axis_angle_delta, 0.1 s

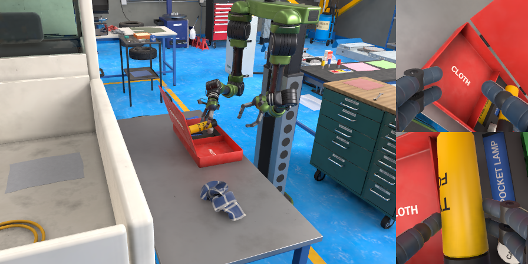R 437 85 914, 41 20 -89, -13 -95 -27, 37, tips 0 -27 144, 12 28 146, -12 27 146. L 361 359 1042, 68 -16 -72, 40 -74 54, 41, tips 0 30 145, 12 -29 147, -12 -29 146. Base. Camera 1187 1628 1703, -37 -82 -44, -91 41 2

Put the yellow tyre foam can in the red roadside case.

right position: -0.2 1.3 -1.7; rotation: -0.27 -0.88 0.40 2.2; gripper: 2.2; thumb: 0.0 2.5 -0.9; index: 0.0 -2.2 -0.7; middle: 0.0 -2.3 -0.7
left position: 0.0 0.0 0.0; gripper: 4.1; thumb: 0.0 0.0 0.0; index: 0.0 0.0 0.0; middle: 0.0 -0.1 0.0
base: 0.0 0.0 0.0
